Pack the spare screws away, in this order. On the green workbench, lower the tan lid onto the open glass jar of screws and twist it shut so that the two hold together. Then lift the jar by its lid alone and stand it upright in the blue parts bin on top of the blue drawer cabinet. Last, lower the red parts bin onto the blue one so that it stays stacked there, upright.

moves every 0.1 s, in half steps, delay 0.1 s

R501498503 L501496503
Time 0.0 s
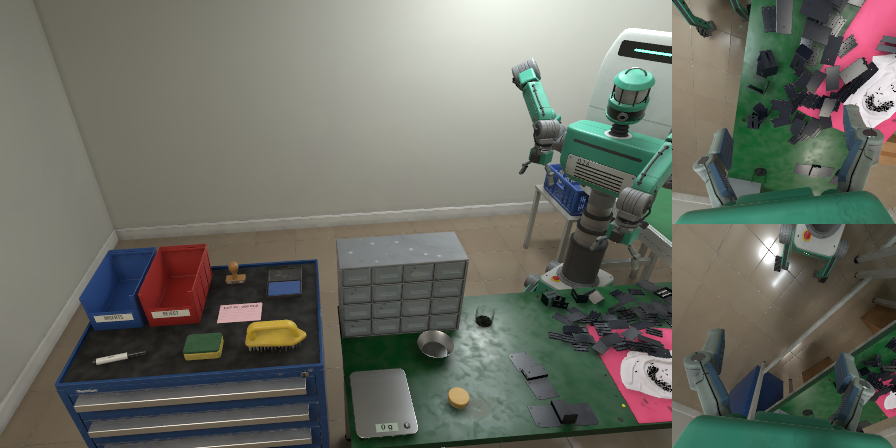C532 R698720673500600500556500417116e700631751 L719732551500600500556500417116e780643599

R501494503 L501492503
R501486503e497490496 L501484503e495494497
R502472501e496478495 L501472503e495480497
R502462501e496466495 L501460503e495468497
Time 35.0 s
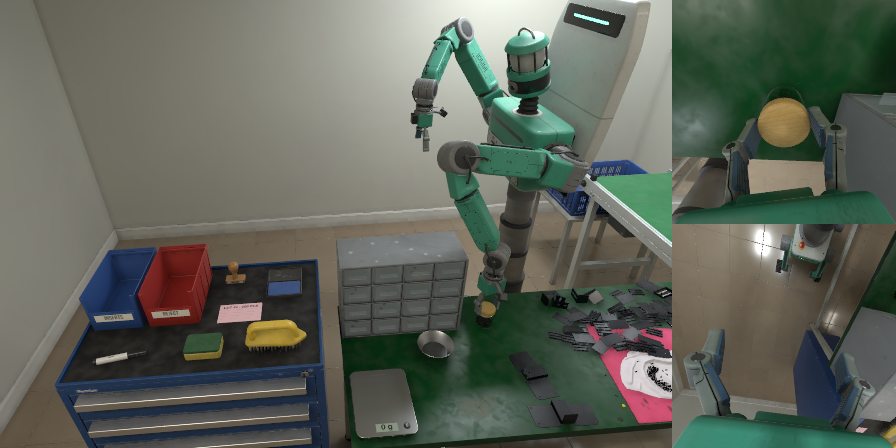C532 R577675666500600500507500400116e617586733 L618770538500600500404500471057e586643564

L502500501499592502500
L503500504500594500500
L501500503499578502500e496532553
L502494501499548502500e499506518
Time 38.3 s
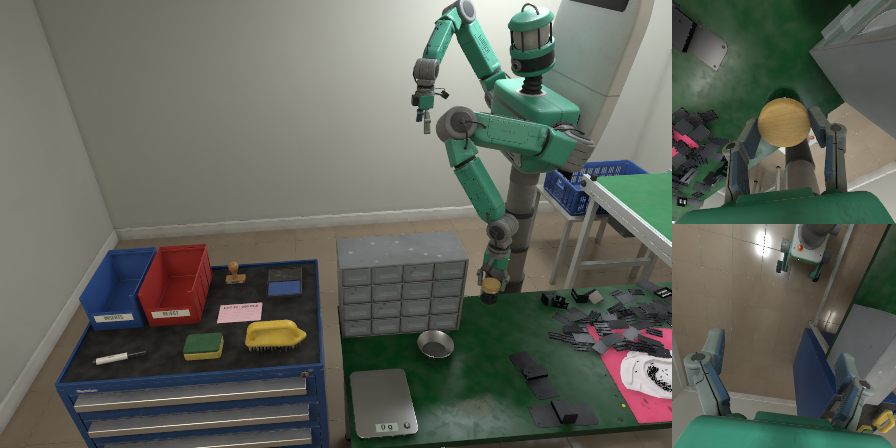C532 R577657666500600500507500400116e617568733 L618741536499600500410499544057e587620577

L488424455
L483420440
L478420428e537422461
L477420426e533442477
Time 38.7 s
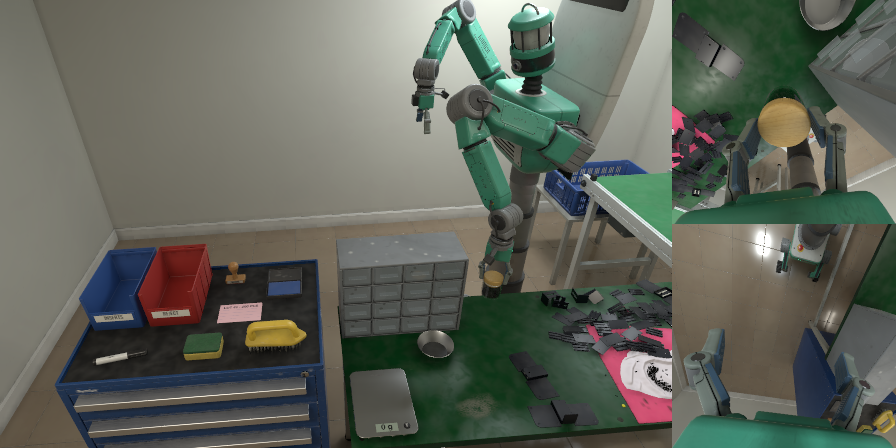C532 R577657666500600500507500400116e617568733 L614726524499600500410499543057e595602568

L473422428
L467424436
L450430450
L433438468
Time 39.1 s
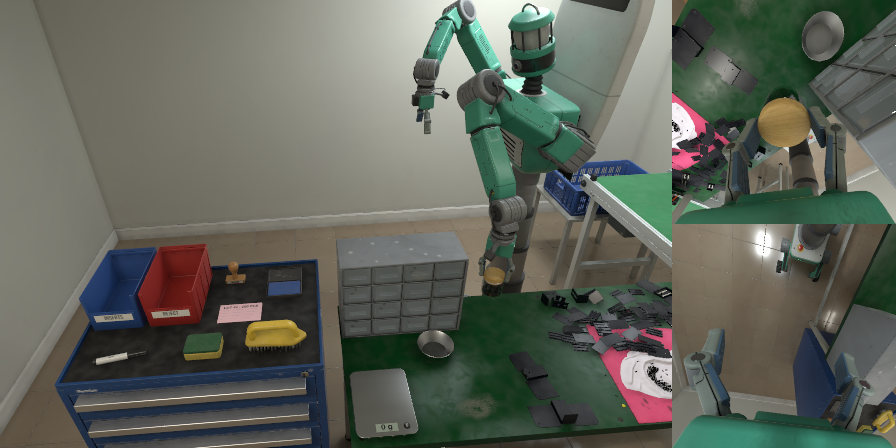C532 R577657666500600500507500400116e617568733 L606711510499600500410499543057e599595568

L415448485
L404454495
L399456501500498500500
L399456501
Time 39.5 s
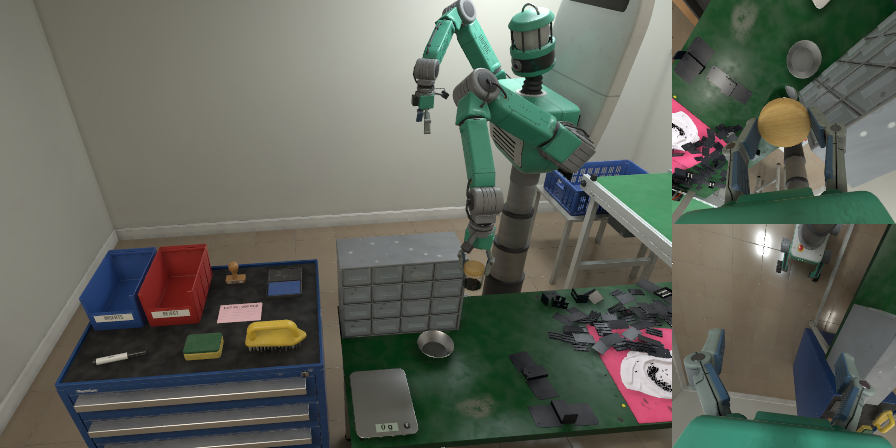C532 R577657666500600500507500400116e617568733 L586701508500600500410500543057e597598577

L399456501
L398456498
L398456498
L399456501
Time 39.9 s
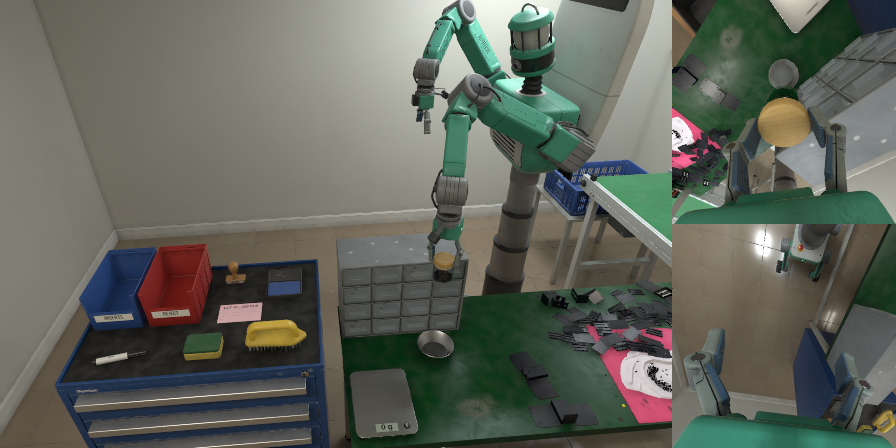C532 R577657666500600500507500400116e618568733 L564693507500600500409500543057e594603578

L399454501
L402454500
L408458501
L419464501
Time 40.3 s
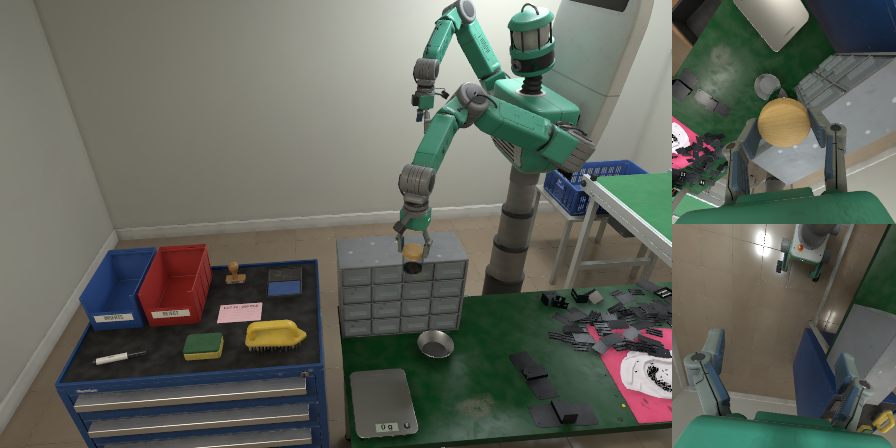C532 R577657666500600500507500400116e618568733 L542684507501600500410500543057e591608573

L442472502
L465480501
L486486501
hold
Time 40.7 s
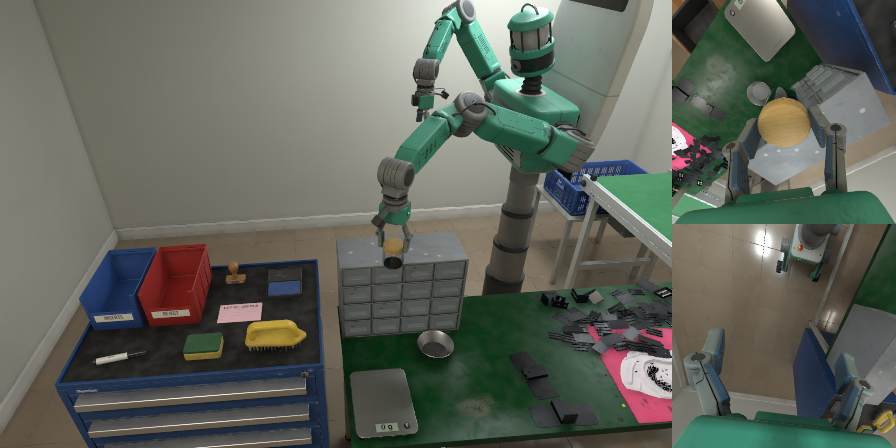C532 R577657666500600500507500400116e618568733 L533681506500600500409500543057e590611569

hold
L503494504
hold
B502499501
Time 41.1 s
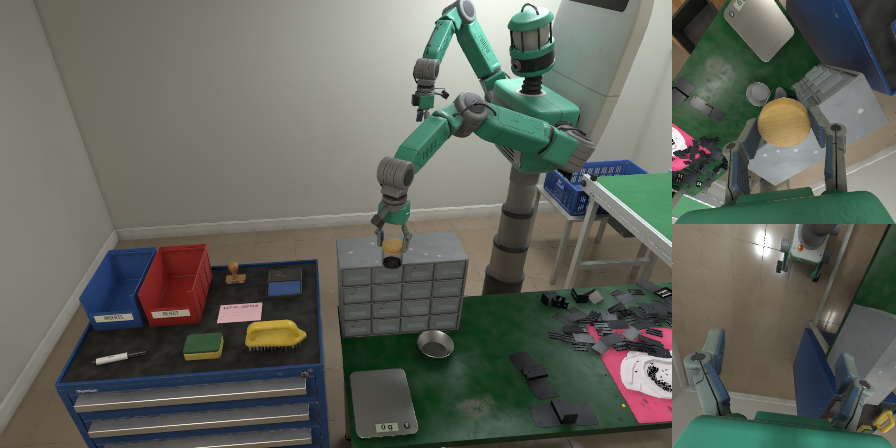C532 R577657666500600500507500400116e618568733 L533681506500600500410500543057e590611569

B505497501
B509494502
B512492504
B516490505
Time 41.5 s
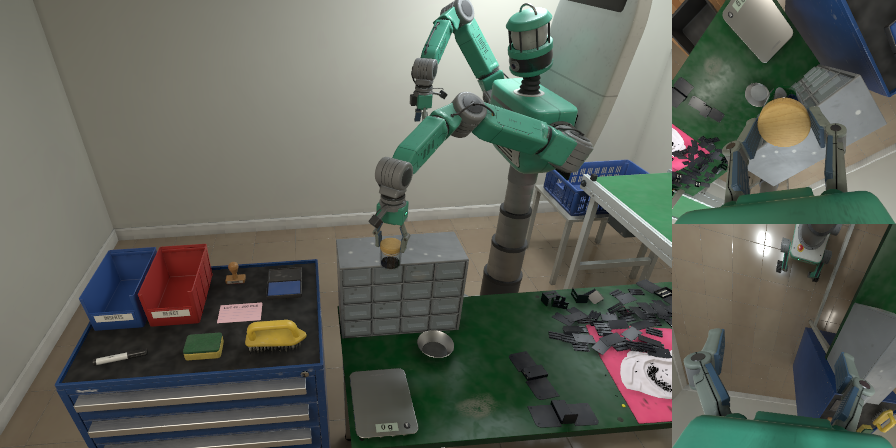C532 R573657667500600500508500400116e614568735 L531681507500600500409499542057e587611570

B520488505
B524485506
B527483508
B531482509
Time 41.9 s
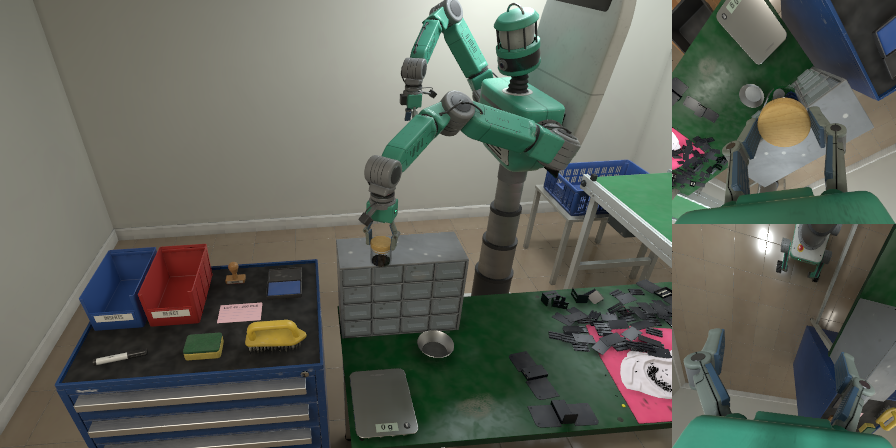C532 R563657671500600500510500400116e602568739 L523681510500600500408500540057e579611574

B534480510
B537478510
B540475511
B543474512
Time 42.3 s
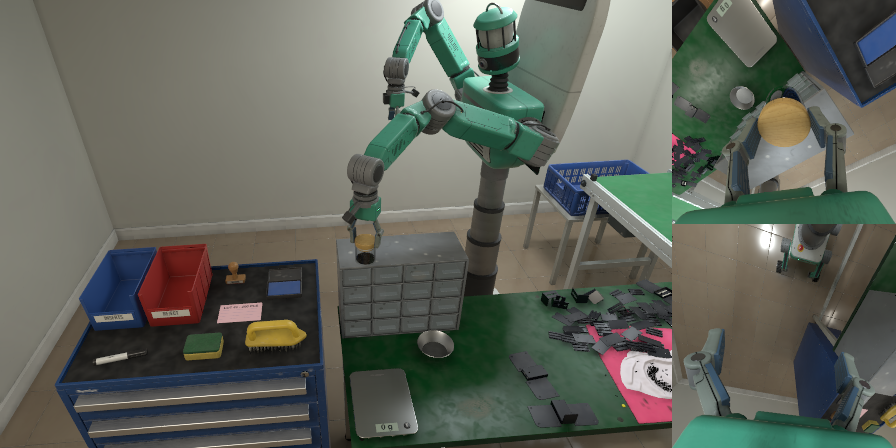C532 R546657675500600500513500401116e583568745 L511681513500600500407499537057e565611579

R502498505 B546472513
B549471514
B551469514
B553468515
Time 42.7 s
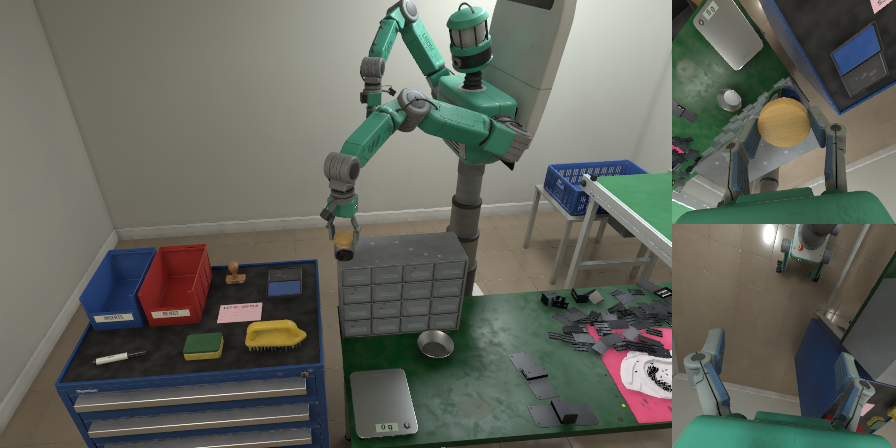C532 R523657681500600500517500401116e558568752 L495681518500600500406500534057e546611585

B556466516
B558465516
B559464516
B561463517
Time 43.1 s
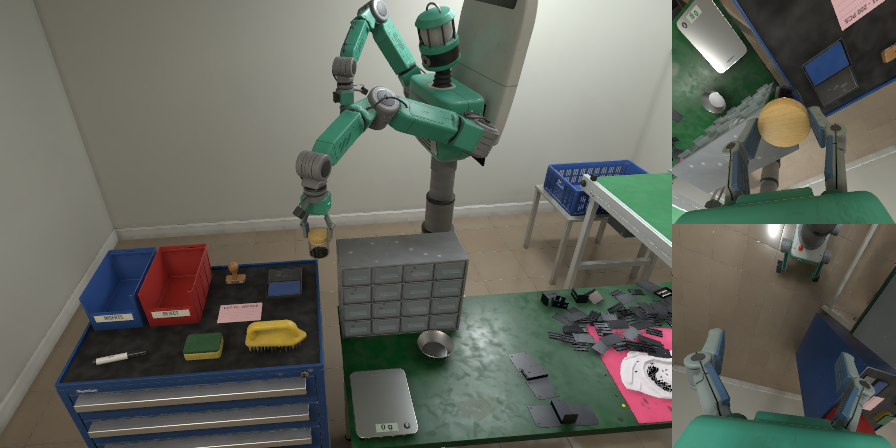C532 R497657686500600500521500402116e528568758 L476681522500600500404500529057e524611592

B563462517
B564462518
B565462518
B566461518
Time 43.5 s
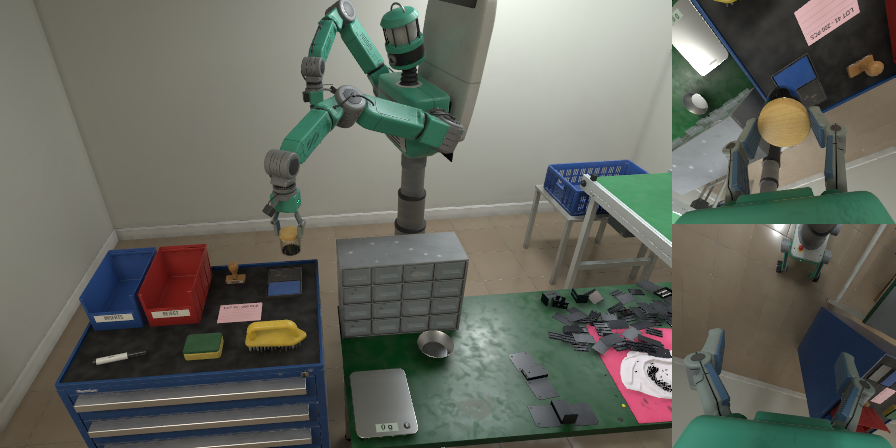C532 R466657691500600500527500404116e493568764 L454681526500600500403500524057e498611598

B566460518
B567460519
B567460519
B567460519
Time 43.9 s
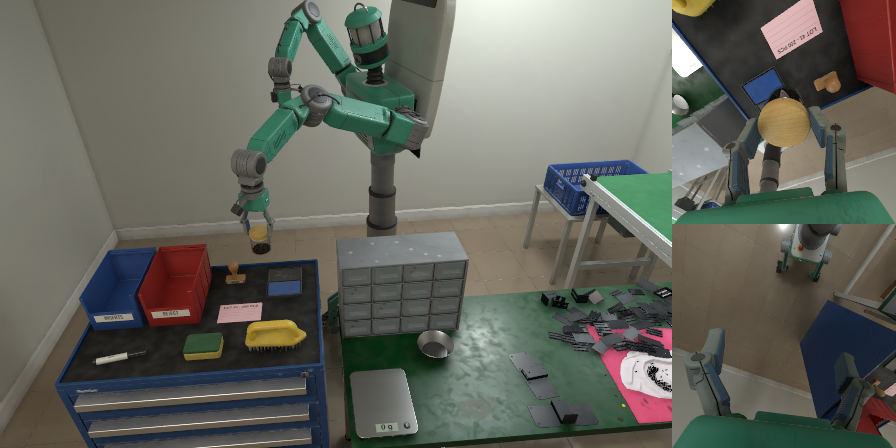C532 R435657694500600500532500405116e458568769 L432681528500600500402500519057e472611603

B566460518
B566461518
B566461518
B565461518
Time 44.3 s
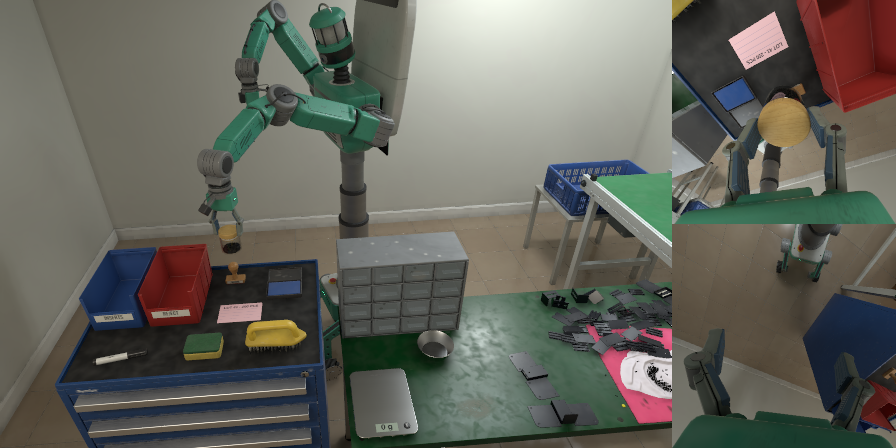C532 R403657695500600500537500407116e422568771 L409681530500600500401500514057e445611606

B563462518
B561463518
B560464517
B559465516
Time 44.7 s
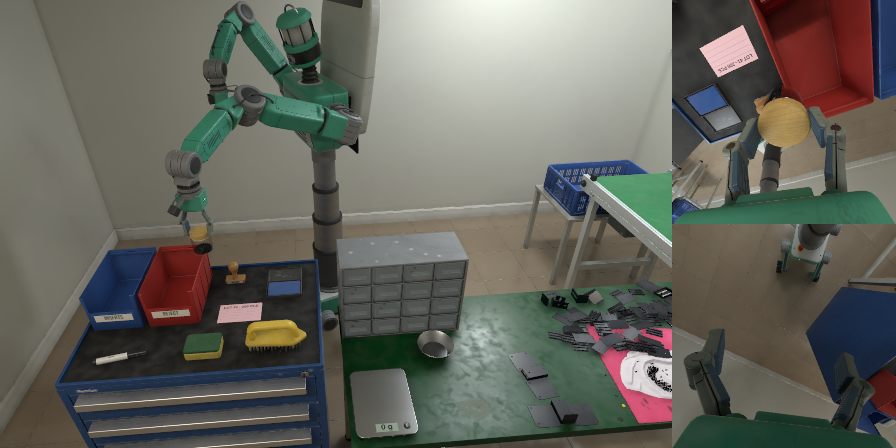C532 R373657695500600500542500409116e388568771 L388681530500600500400500508057e420611608

B557466515
B554467515
B552468515
B550470514
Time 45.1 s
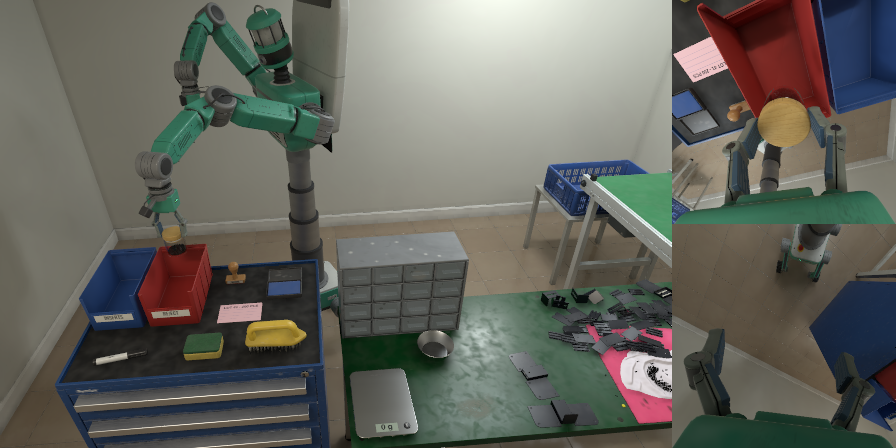C532 R347657693500600500546500411116e359568770 L369681529500600500400500504057e397611608

B548472513
B545473512
B541475512
B538477511
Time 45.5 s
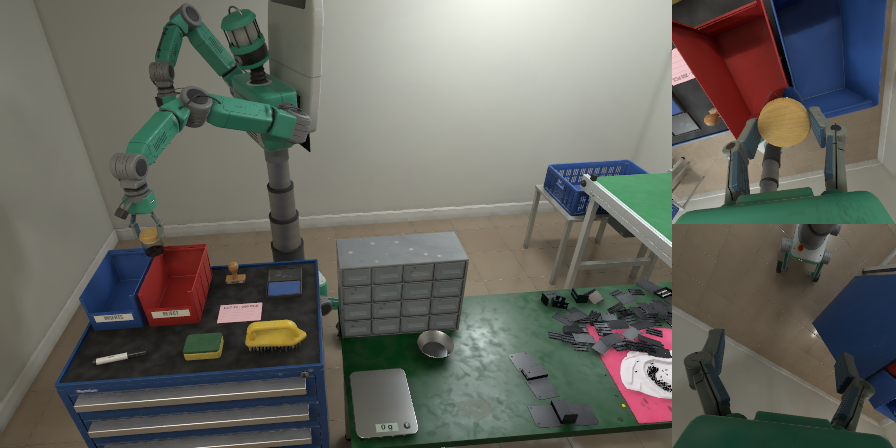C532 R325657691500600500549500413116e334568768 L353681527500600500400500500057e379611608

B536478510
B532480509
B528483508
B525485507
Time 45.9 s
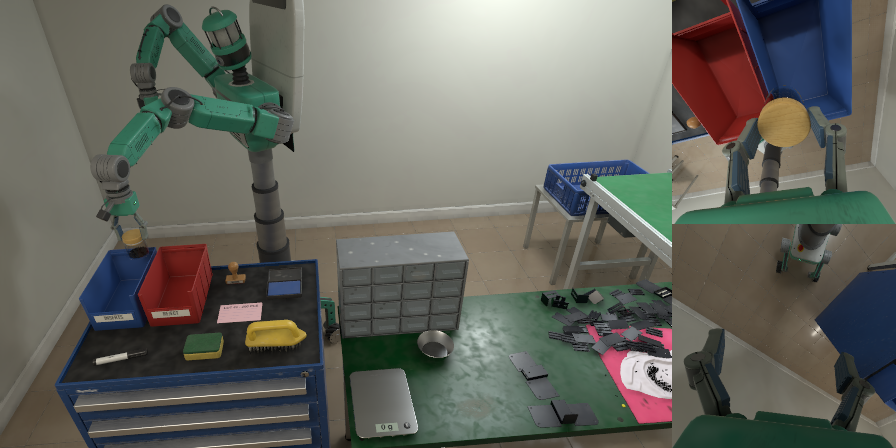C532 R309657689500600500551500414116e316568767 L342681526500600500400500497057e366611607

B522487506
B518489505
B514491504
B511493503
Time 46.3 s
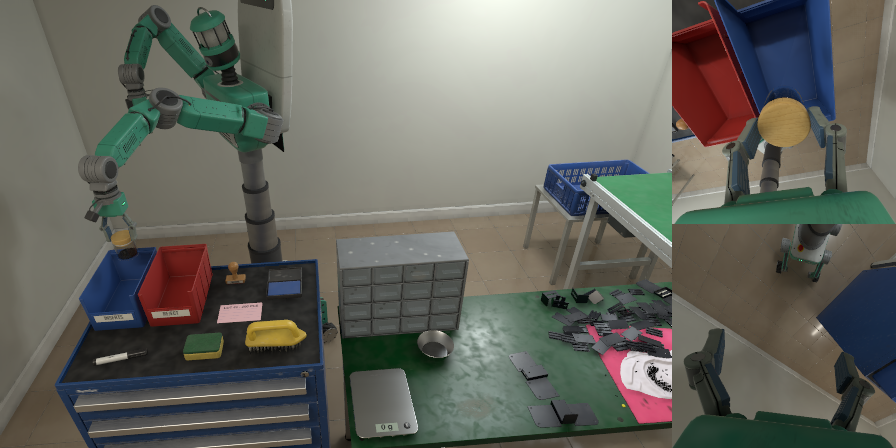C532 R300657687500600500553500415116e306568765 L335681525500600500400500496057e358611607

B507496502
B503498501
hold
hold
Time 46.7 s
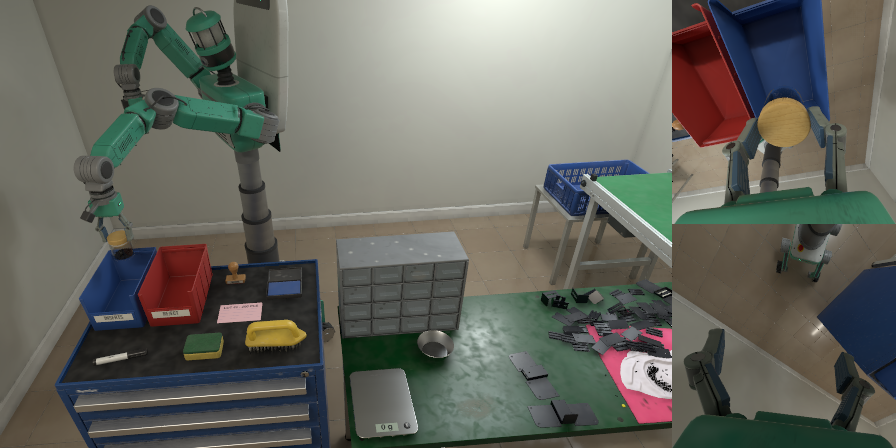C532 R298657687500600500553500415116e304568765 L334681525500600500400500495057e356611607

hold
hold
hold
hold
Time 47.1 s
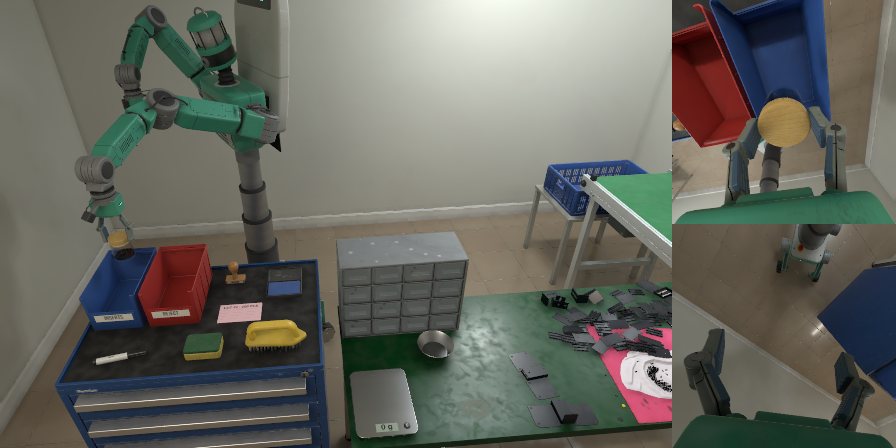C532 R299657687500600500553500415116e304568765 L334681525500600500400500495057e356611607

hold
L499498493
L496504477500498500500
L497522464
L495538459499498502500
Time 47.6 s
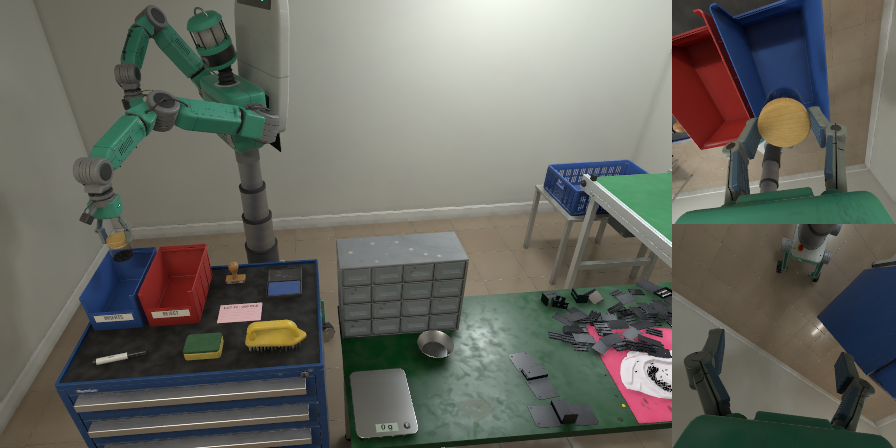C532 R299657687500600500553500415116e304568765 L334682521500600500400500495057e358616601

L497560469499498502500
L499576486
L501586498
L500586504
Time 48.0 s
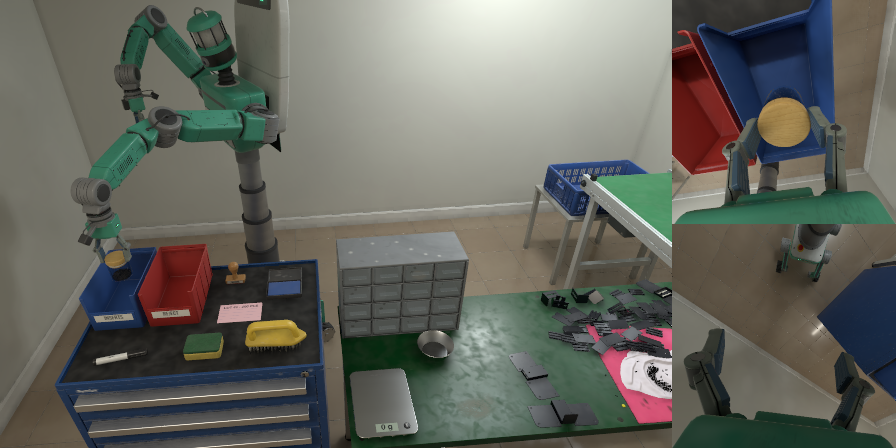C532 R299657686500600500553500415116e304568765 L333697515500600501400500494057e359627595

L501576507
L502564505
L502542505
L503526504
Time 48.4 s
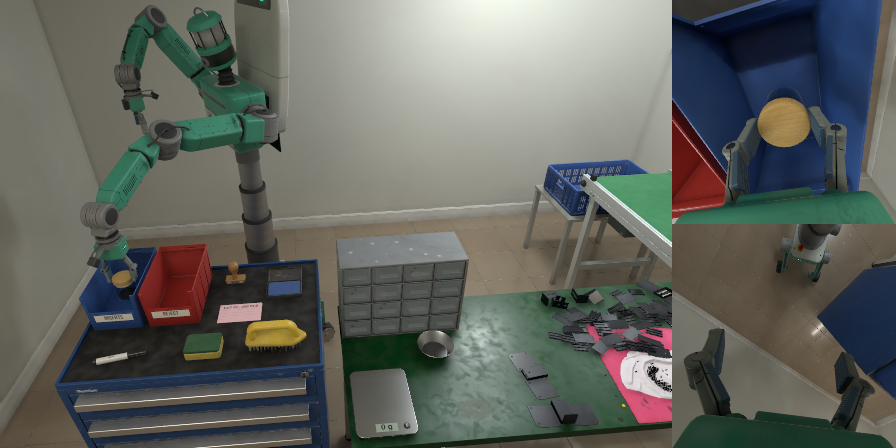C532 R299657687500600500553500415116e304568765 L333714515500600500400500494057e358635593

L503510504
L502502505
L502496505
L502496505
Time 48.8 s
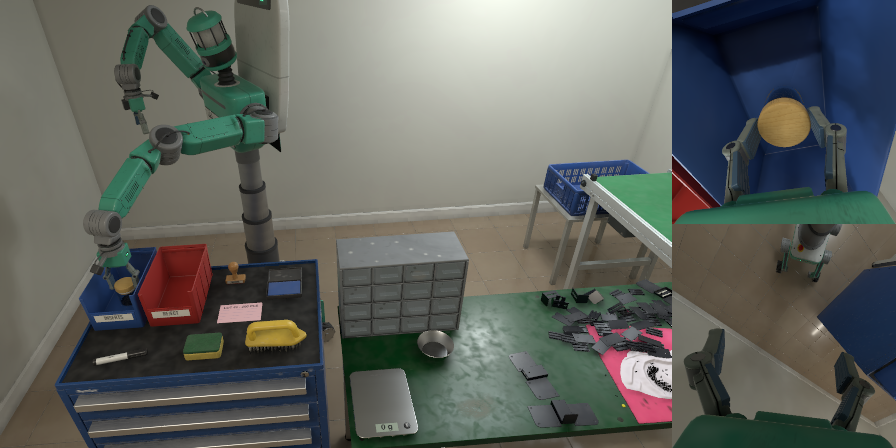C532 R299657687500600500553500415116e304568765 L333717515499600500400499494057e358636593

hold
hold
L503498504500500500517
hold
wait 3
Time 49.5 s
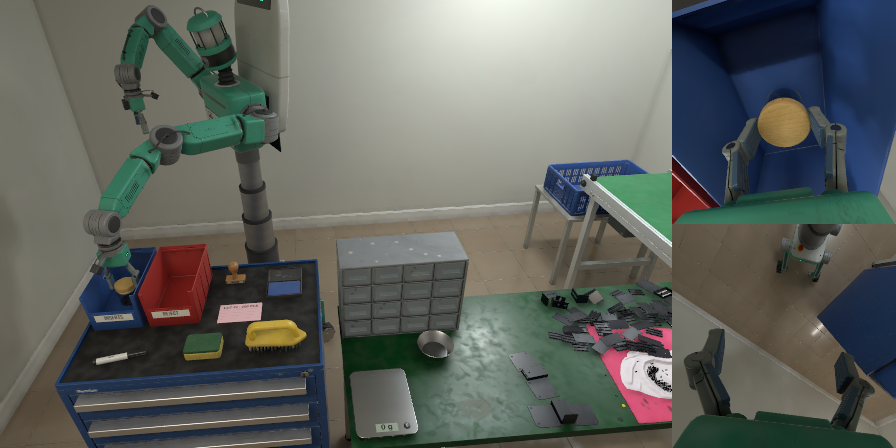C532 R299657687500600500553500415116e304568765 L333717515500600500400500494057e359637593

hold
hold
hold
hold
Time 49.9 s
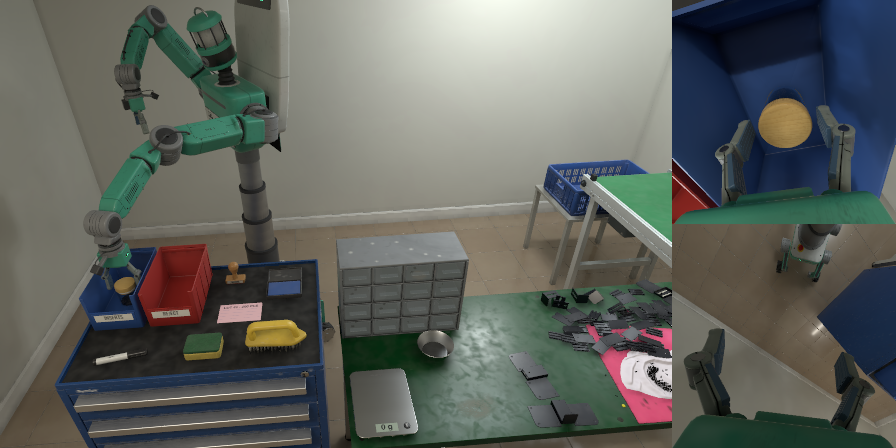C532 R299657687500600500553500415116e304568765 L333717515500600500400500494074e359637593

hold
L500486504
L500470504
L503444504
L503414504
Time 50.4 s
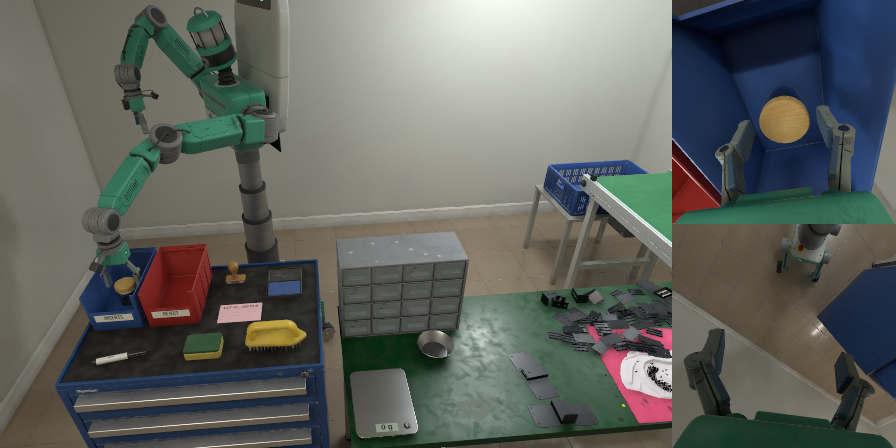C532 R299657687500600500553500415116e304568765 L333712515500600500400500494074e358634594

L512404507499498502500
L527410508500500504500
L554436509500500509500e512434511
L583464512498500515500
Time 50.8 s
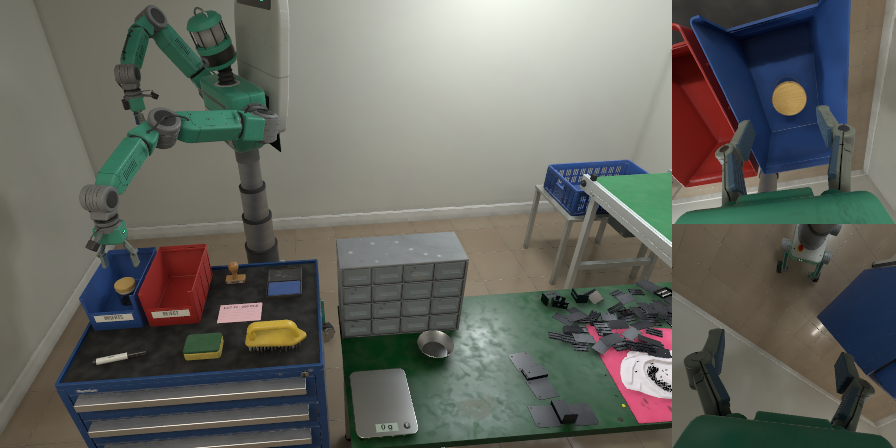C532 R299657687500600500553500415116e304568765 L338695516496600499400496493074e359620597

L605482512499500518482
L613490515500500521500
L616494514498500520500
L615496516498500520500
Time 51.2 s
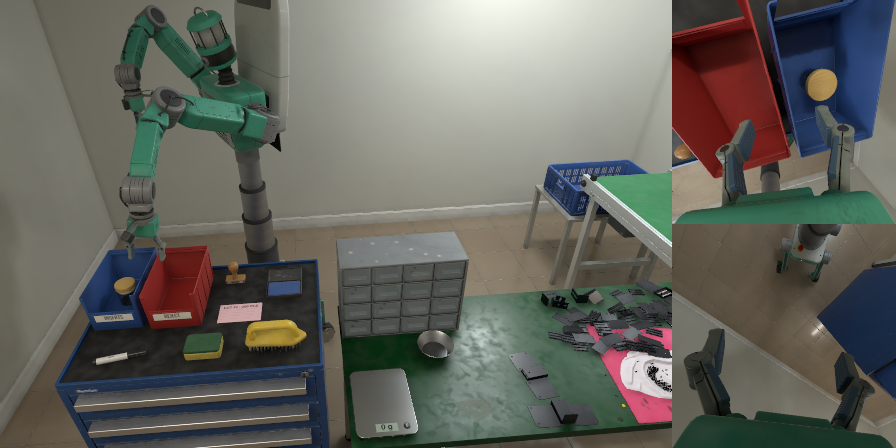C532 R299657687500600500553500415116e304568765 L361693518481598498402481494057e367605597

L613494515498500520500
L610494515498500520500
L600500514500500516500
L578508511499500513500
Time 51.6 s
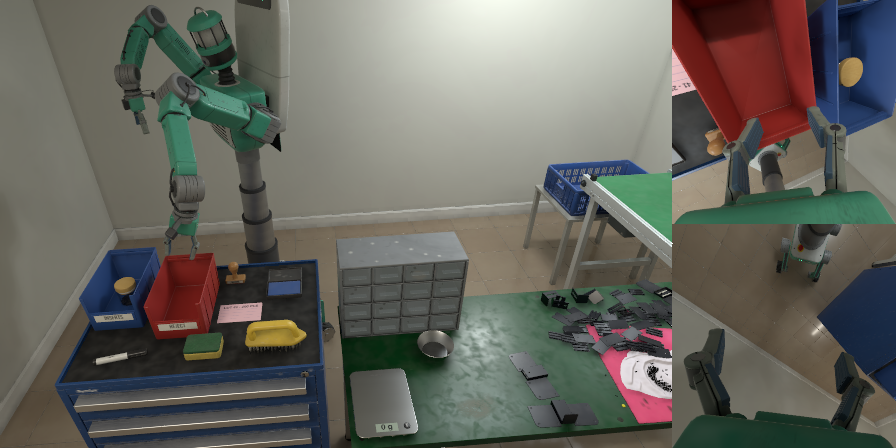C532 R299657687500600500553500415116e304568765 L384693521467594497406467494056e381595590

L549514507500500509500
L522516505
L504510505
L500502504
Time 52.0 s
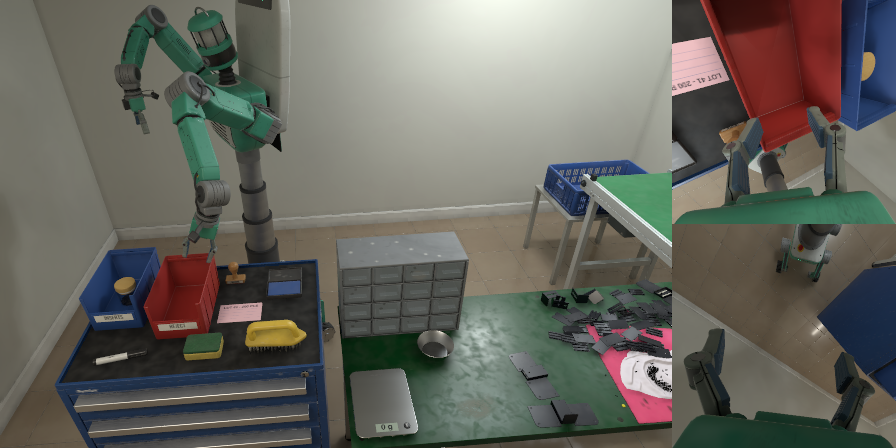C532 R299657687500600500553500415116e303568765 L391697521463593497407463494056e386595587

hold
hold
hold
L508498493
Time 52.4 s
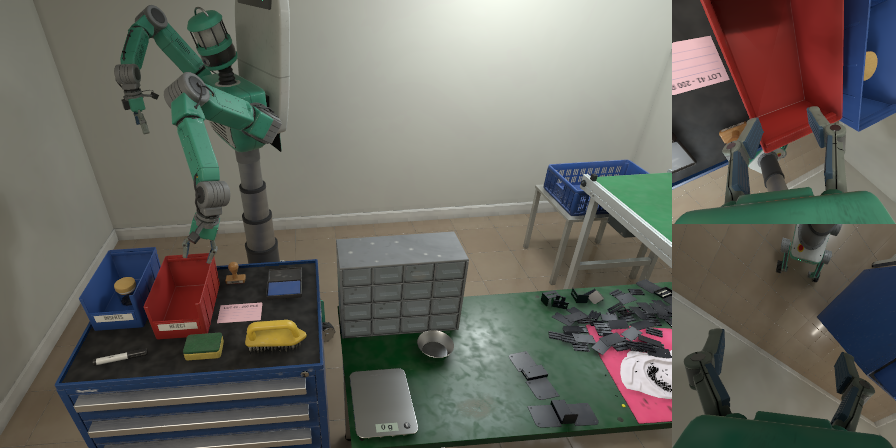C532 R299657687500600500553500415116e303568765 L391697521463593497407463494056e386595587

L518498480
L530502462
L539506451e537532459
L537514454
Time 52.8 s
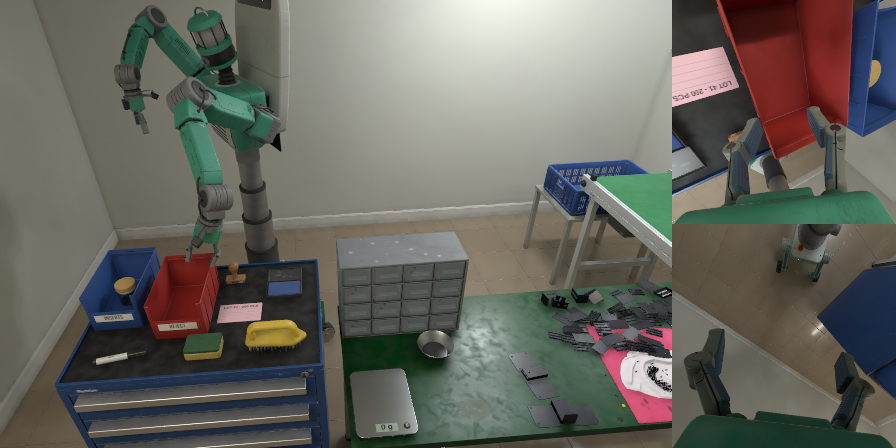C532 R299657687500600500553500415116e303568765 L396698514464593497407463494056e391599581

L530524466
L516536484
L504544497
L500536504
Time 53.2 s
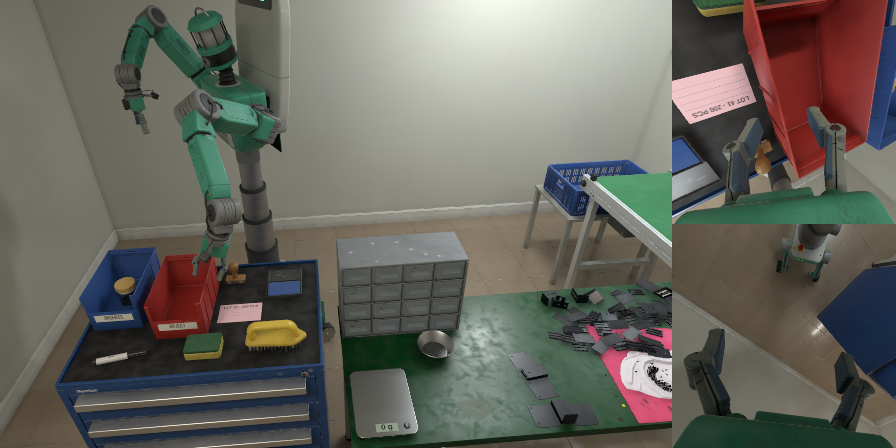C532 R299657687500600500553500415116e304568765 L400706508463593498407463494056e395606575

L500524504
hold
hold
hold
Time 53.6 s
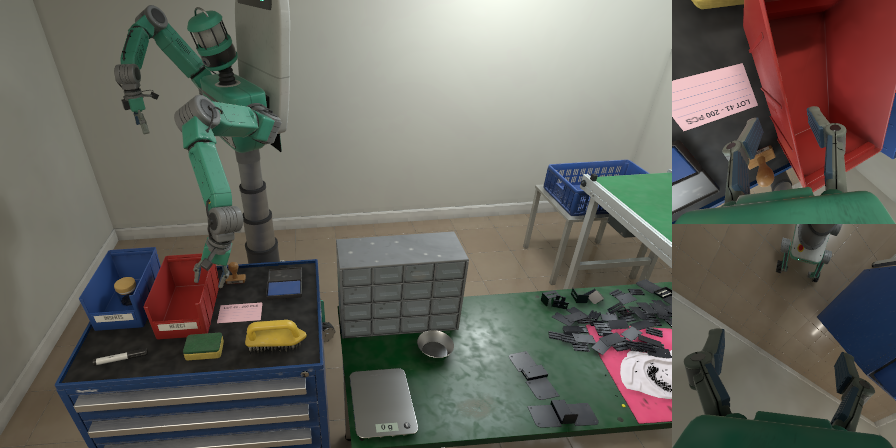C532 R299657687500600500553500415116e303568765 L400710508463593497407463494056e395608574

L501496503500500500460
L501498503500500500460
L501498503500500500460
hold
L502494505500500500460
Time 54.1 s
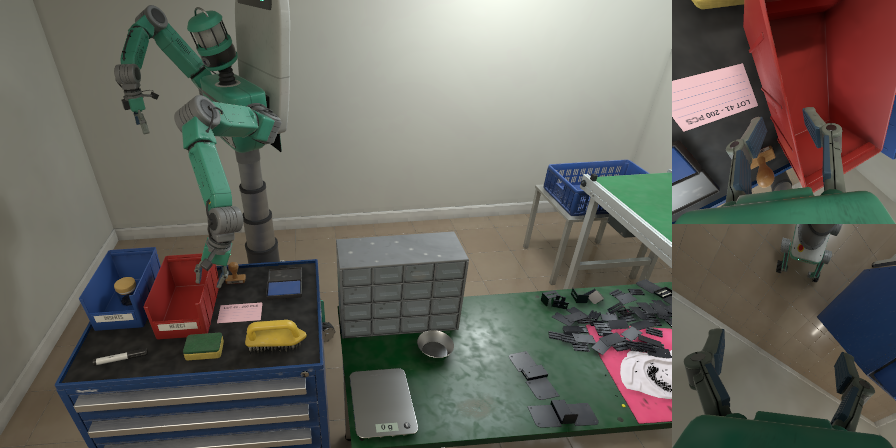C532 R299657687500600500553500415116e303568765 L400710508463593497407463494023e395608574

L502494505500500500477
hold
hold
hold
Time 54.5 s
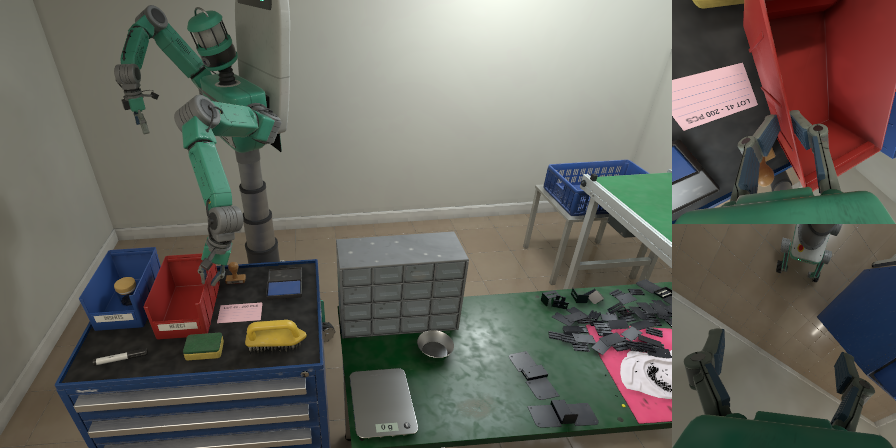C532 R299657687500600500553500415116e303568765 L400710509463593498407463494004e395608574

hold
L501492503
L503486504
L503466502
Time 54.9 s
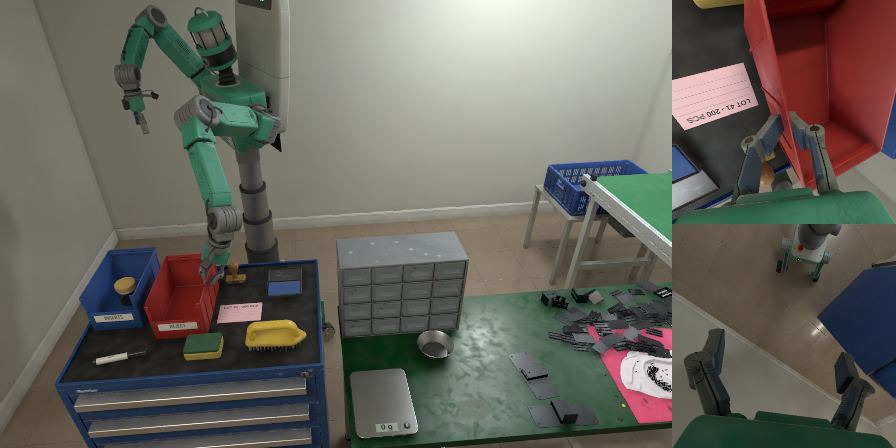C532 R299657687500600500553500415116e303568765 L400709508464593498407464494004e395608574

L505440503
L506414506
L508396507
L506386506
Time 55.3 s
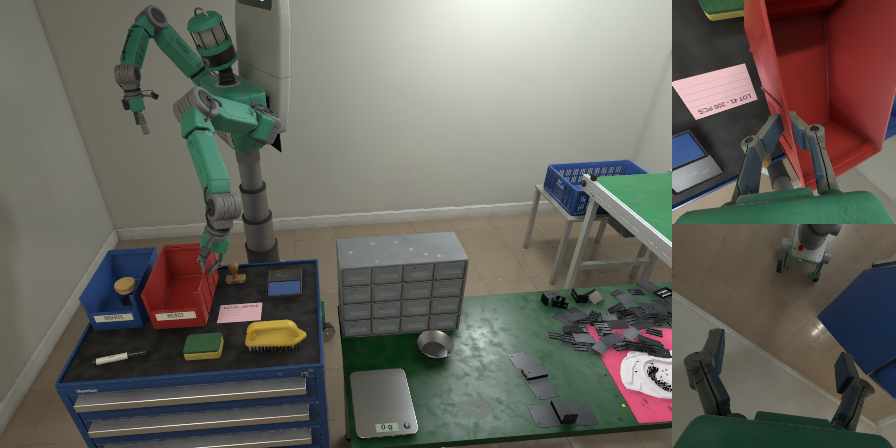C532 R299657687500600500553500415116e303568765 L402694508464593498407464493004e394600579

L504382505e508454527
L494394506e506460526
L476412510
L448440515
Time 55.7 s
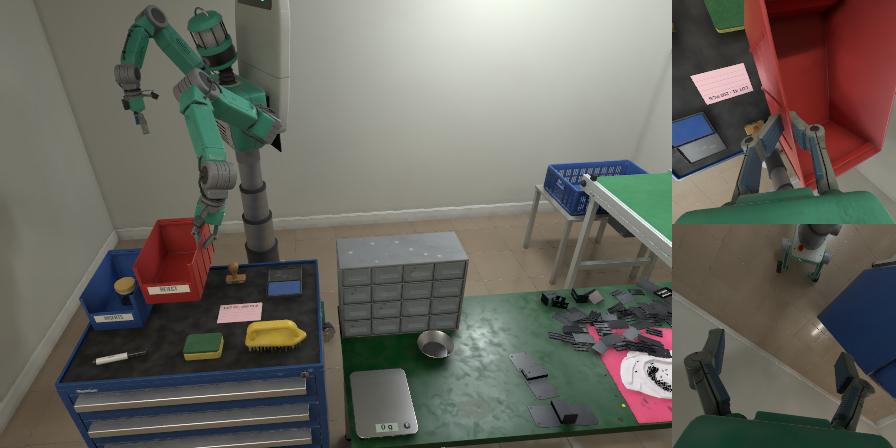C532 R299657687500600500553500415116e303568765 L400673509464593498407464494004e394590586

L419466519499498502500
L400488524
L393494528499498502500
L392498529500498504500
